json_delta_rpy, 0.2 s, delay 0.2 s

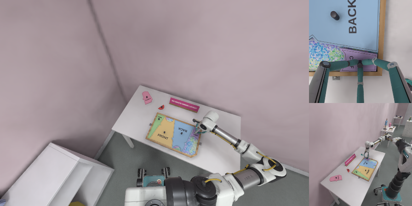R 447 -400 32, 1 4 -100, 57 -82 -3, 10, tips 0 -13 198, 9 5 198, -10 5 199. Base. Camera 80 -13 1062, 56 -2 -83, -4 -100 -1

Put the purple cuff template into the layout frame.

{"arm": {"position": {"x": 0.1, "y": 0.7, "z": -1.2}, "rotation": {"roll": -0.5, "pitch": 0.4, "yaw": 0.0}, "grip": 0.00}}
